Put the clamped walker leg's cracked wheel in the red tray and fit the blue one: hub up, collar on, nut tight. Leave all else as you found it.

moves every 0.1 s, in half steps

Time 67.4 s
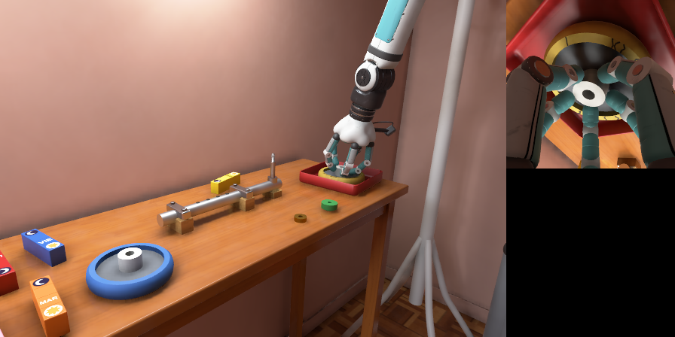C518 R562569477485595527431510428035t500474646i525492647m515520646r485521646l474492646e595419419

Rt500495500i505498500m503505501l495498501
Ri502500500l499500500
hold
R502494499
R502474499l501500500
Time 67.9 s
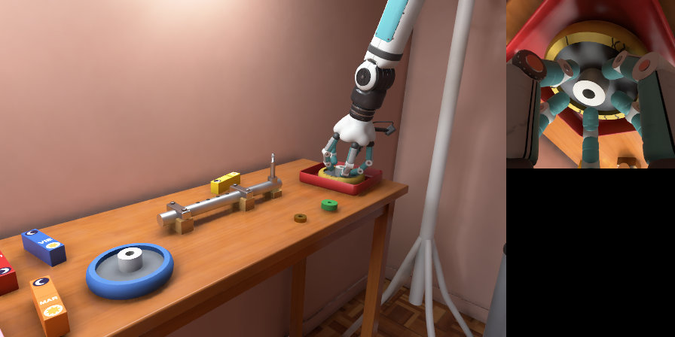C518 R562569477485595527431510428046t500469646i530491646m518525647r482525646l470490646e595419419

R502446499
R499418496
R494404492500498500500
R482412478500494500500
R468430464500492500500
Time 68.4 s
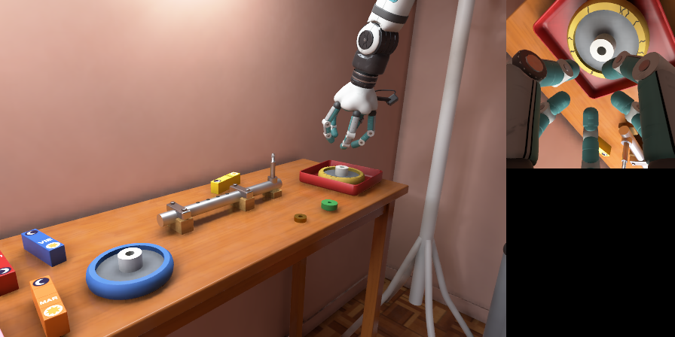C518 R559548474484595527433510426046t500469646i530491646m518525647r482525646l471490646e597403412

R450456445500488500500
R436476431500482500500
R428490422500480500500
R424496420500480500500
R424498420498480501500
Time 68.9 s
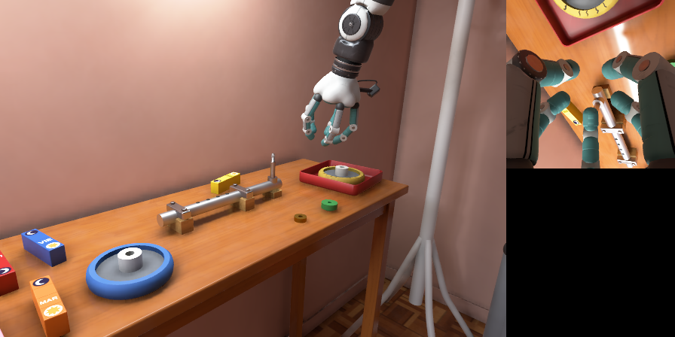C518 R543543457481595525444510418046t500469646i530491646m518525647r482525646l471490646e590397401

R424498420498480501500
R425498419498480501500
R424498417501480502500
R425498419501480502500
R427500418498480501500
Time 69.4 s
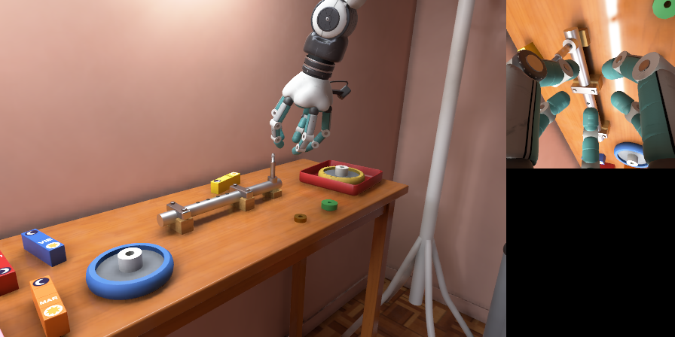C518 R520543433476595520462510408046t500469646i530491646m518525647r482525646l471490646e580396390

R425500419498480501500
R424498420500478500500
R425496419500478500500
R427498418498480501500
R425498419500480503500
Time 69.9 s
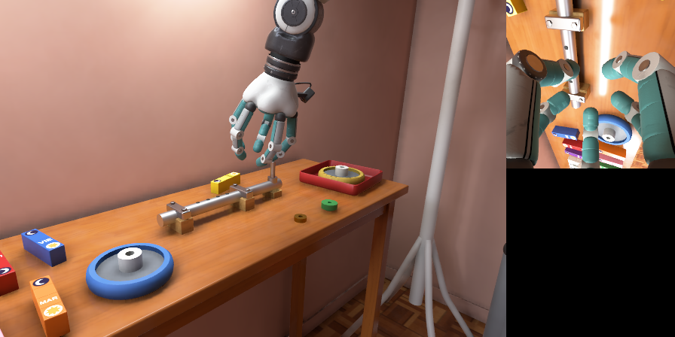C518 R500543411473595515480510402046t500469646i530491646m518525647r482525646l471490646e570399379

R425498422500480503500
R427498420498480501500
R427498420500480500500
R425498419500480500500
R427498420498480501500
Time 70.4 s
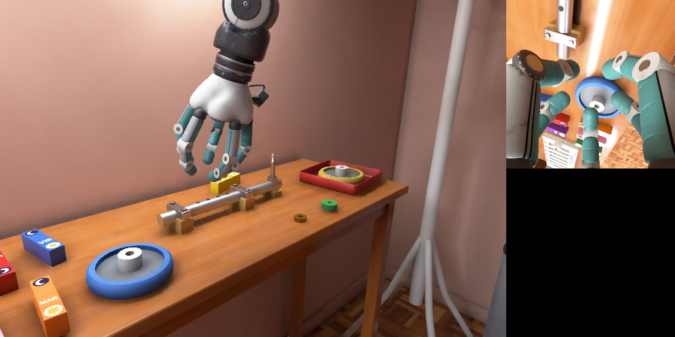C518 R479543389470595510499510401046t500469646i530491646m518525647r482525646l471490646e562404367

R425496422500480503500
R428498422500480503500
R431508425498480501500
R437520433500482500500
R452542448500486500500
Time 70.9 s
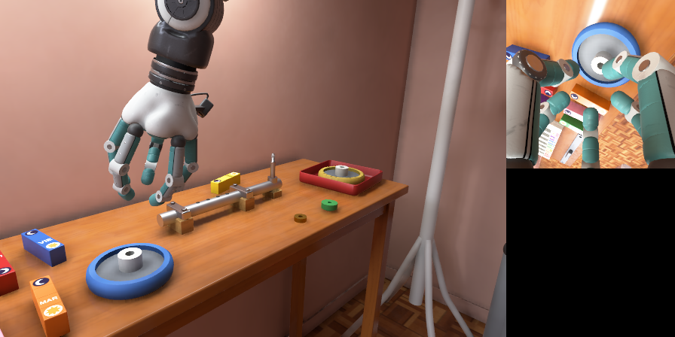C518 R460547369469595505516510402046t500469646i530491646m518525647r482525646l471490646e555415358

R468560464500492503500
R486562483500496503500
R496550493
R502526499
hold
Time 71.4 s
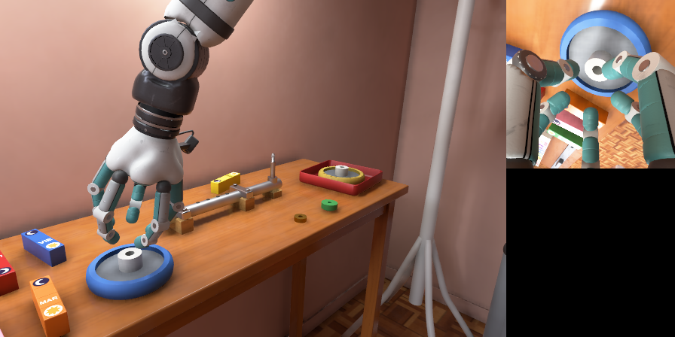C518 R457559365468595504519510402046t500469646i530491646m518525647r482525646l471490646e550428356

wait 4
R504498502
hold
hold
R503496500
hold
hold
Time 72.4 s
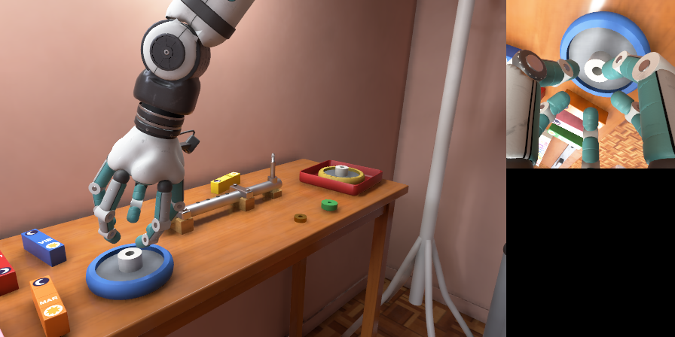C518 R457559366468595504519510402046t500469646i530491646m518525647r482525646l471490646e550428356

R498510501
R494524502
R497536503
R501538502
R503534500
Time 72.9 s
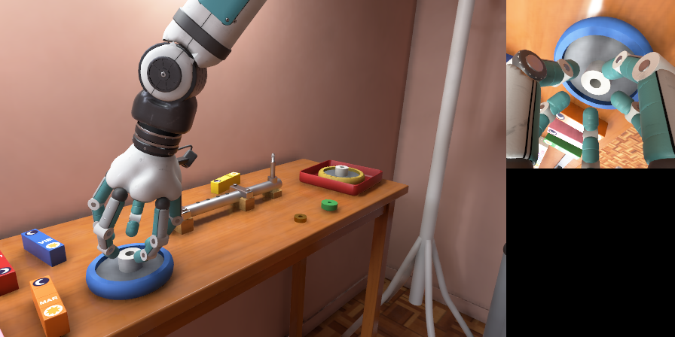C518 R456565366468595504519510402046t500469646i530491646m518525647r482525646l471490646e548435356

R503526500
R503514500
hold
hold
Rt500501500i499500500m499499500r500499500l501500500
Rt500505500i496501500m497496500r502497500l504501500
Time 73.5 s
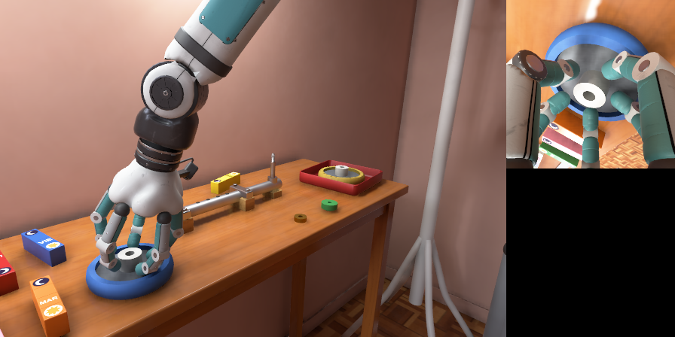C518 R456571366468595504519510402045t500470646i529491646m518524647r482525646l471490646e548438356

hold
Rt500505500i495501500m497496500r503497500l504502500
Rt500505500i495501500m497496500r503497500l504502500
Rt500505500i495501500m497496500r503496500l504502500
Rt500505500i495502500m497496500r502496500l505501500
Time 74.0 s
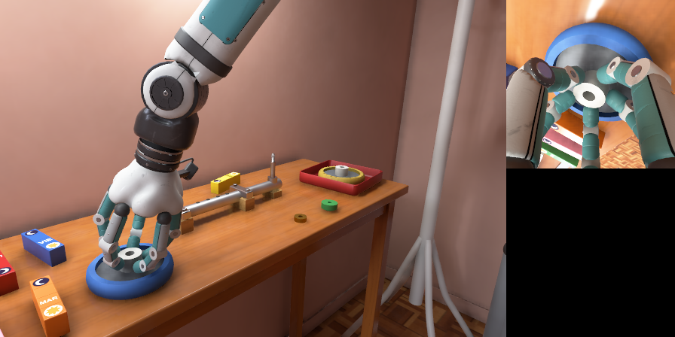C518 R456571366468595504519510402032t500477647i523492647m514519647r485521646l476492647e548438356

Rt500503500i495502500m500500499r502496500l500499500
Rt500501500i499501500m498498499r500499500l502500500
Rt500507497i491503495m492490495r506493496l511504495
Rt500513492i482506489m487483489r511485490l520507489
Rt500518490i477507485m484478485r514480486l525508485
hold
Rt500516491i478506487l523509486
R503492500i479506487m485480486r514482487
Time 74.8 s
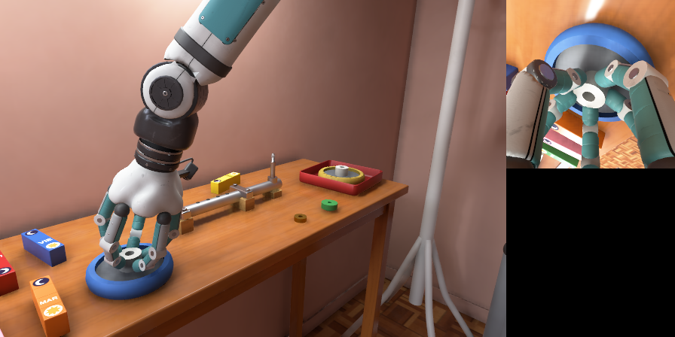C518 R456571366468595504519510402027t500480646i520494646m513518647r487518646l478492646e548438356

R503472500
R502446499
R500418500
R504402502
R509398511500502500500
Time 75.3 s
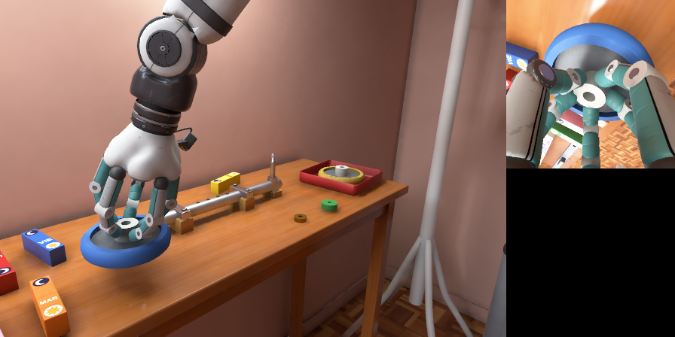C518 R456555366468595504519510402027t500480646i520494646m513517647r487518646l478493646e551426356

R518406522499504498500
R529428538499508498500
R542450554500512500500
R554472572500516500500
R560486583500516500500i479505487m484480485r513481486l522510486
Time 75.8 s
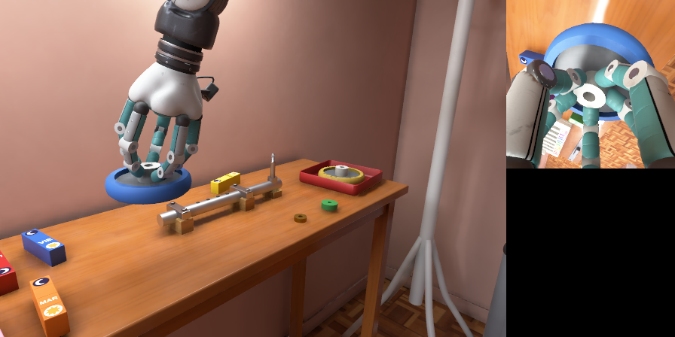C518 R464539378468595506510510401027t500480646i520494646m513517647r487518646l478493646e558409361

R564496587500518500500
R564496587500518500500
R564496587500518500500
R564496587500518500500
R564498587502518499500
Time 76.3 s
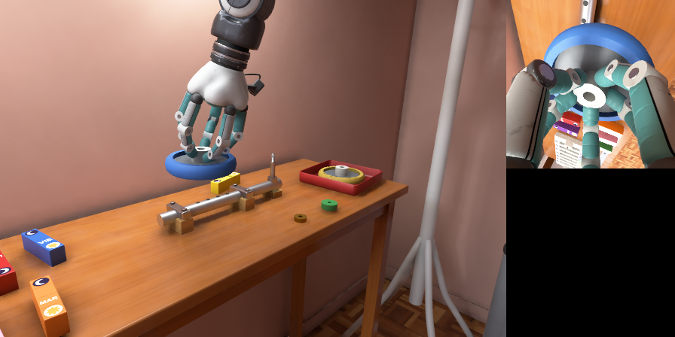C518 R479539399469595510496510401027t500480646i520493646m514517647r487518646l478493646e564403372

R564496587502518499500
R565498589500518500500
R565498589500518500500
R564496587500520500500
R564496587500520500500
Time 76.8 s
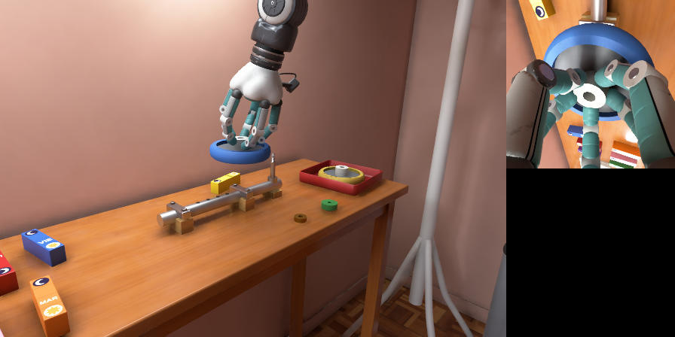C518 R497539426472595516477509403027t500480646i520493646m514517647r487518646l478493646e571401383

R564496587502518499500m483481485l522510487
R563498586502516499500
R557498575500516500500
R546500563501514502500
R531508541503508500500
